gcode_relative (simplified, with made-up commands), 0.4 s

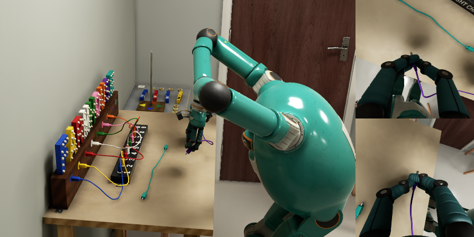R 363 -183 948, 5 -62 -78, -95 -28 16, 0, tips 0 -8 143, 12 -4 141, -12 12 147. L 384 118 965, 19 3 -98, 37 -93 4, 0, tips 0 9 145, 12 1 143, -12 -12 148. Base. Camera 307 1719 1744, 7 -92 -39, -100 -9 3

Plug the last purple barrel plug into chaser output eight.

T1 G91 G1 X17.1 Y-3.9 Z10.9 A8.3 B-6.3 C-2.9 S0.0
T2 G91 G1 X40.0 Y-46.9 Z30.0 A-4.5 B-5.7 C-2.2 S0.0
